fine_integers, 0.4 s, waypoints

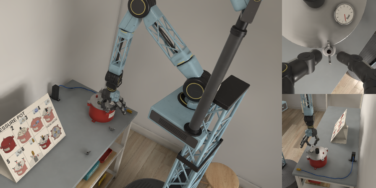R 534 86 154, 8 -14 -99, -77 -64 3, 25, tips 0 -25 176, 30 112 167, 0 24 178, -30 110 168. Camera -314 1270 1355, 39 -72 -58, -77 -60 23
53385,8571,15403,27515,-12943,2095,2542,0,-2459,17588,3034,11172,16678,0,2413,17795,-3034,10981,16819

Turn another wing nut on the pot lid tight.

53892,8013,15410,28322,-13473,237,3396,0,-2952,17563,3034,12401,15769,0,2755,17829,-3034,12413,15762
